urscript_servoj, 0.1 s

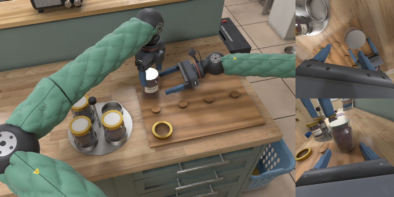R joints 93 26 -97 93 -19 26 -74, 813 196 46, -2 97 -26, 100 2 0, 89. L joints 120 48 -107 101 110 -92 95, 769 255 144, 0 0 -100, 70 -72 0, 84. Torso joints 499. Camera 82 365 811, 65 -9 -75, -18 -98 -5
servoj([1.6252, 0.4528, -1.7002, 1.6146, -0.3285, 0.4525, -1.2865]) # right
rq_move(48) # right
servoj([2.1004, 0.8300, -1.8629, 1.7614, 1.9249, -1.6098, 1.6604]) # left
rq_move(60) # left
set_torso([0.499])

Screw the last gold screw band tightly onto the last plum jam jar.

servoj([1.6279, 0.4014, -1.7063, 1.5885, -0.3278, 0.4254, -1.2776]) # right
servoj([2.1544, 0.8984, -1.8743, 1.9222, 1.9511, -1.6034, 1.9147]) # left
